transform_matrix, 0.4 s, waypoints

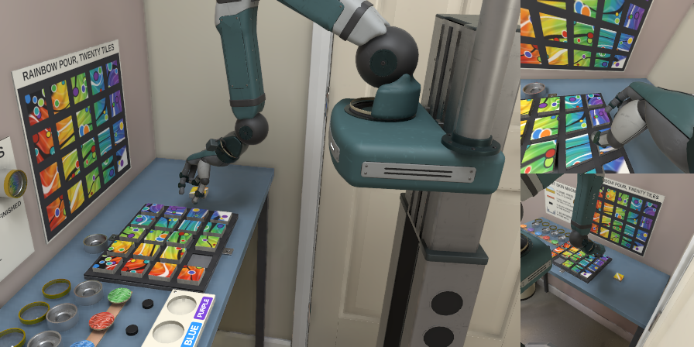R 476 -81 82, 31 31 -90, 70 -71 0, 29, tips 15 17 124, 15 77 125, 6 44 72. Base. Camera 227 899 593, 7 -91 -41, -100 -9 2
matrix: 0.644 0.699 0.310 0.476 0.629 -0.715 0.307 -0.081 0.436 -0.003 -0.900 0.082; gripper: 0.029; thumb: 0.015 0.017 0.124; index: 0.015 0.077 0.125; middle: 0.006 0.044 0.072
base: 0.000 0.000 0.000

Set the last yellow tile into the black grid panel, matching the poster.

matrix: 0.745 0.311 0.590 0.482 0.244 -0.950 0.192 -0.228 0.621 0.001 -0.784 0.056; thumb: 0.015 0.016 0.124; middle: 0.006 0.044 0.074
